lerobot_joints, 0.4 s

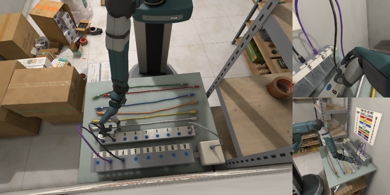R joints 20 71 93 -49 70, 712 -195 59, 79 32 -53, 37 -93 0, 9, tips 18 30 107, 18 64 108, 7 43 74. Torso joints 707. Base. Camera 884 -10 827, -44 -3 -90, -1 100 -3
{"j1.pos": 19.8, "j2.pos": 70.9, "j3.pos": 93.0, "j4.pos": -49.1, "j5.pos": 69.6, "grip.pos": 9, "thumb_x.pos": 17.6, "thumb_y.pos": 29.9, "thumb_z.pos": 106.5, "index_x.pos": 17.6, "index_y.pos": 64.2, "index_z.pos": 107.9, "middle_x.pos": 6.5, "middle_y.pos": 43.4, "middle_z.pos": 74.1, "t1.pos": 707.4, "forward.pos": 0.0, "left.pos": 0.0, "turn_left.pos": 0.0}

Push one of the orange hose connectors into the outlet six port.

{"j1.pos": 20.2, "j2.pos": 61.6, "j3.pos": 107.2, "j4.pos": -51.1, "j5.pos": 65.9, "grip.pos": 9, "thumb_x.pos": 17.7, "thumb_y.pos": 29.6, "thumb_z.pos": 106.6, "index_x.pos": 17.5, "index_y.pos": 64.0, "index_z.pos": 107.3, "middle_x.pos": 6.5, "middle_y.pos": 43.4, "middle_z.pos": 74.3, "t1.pos": 707.4, "forward.pos": 0.0, "left.pos": 0.0, "turn_left.pos": 0.0}
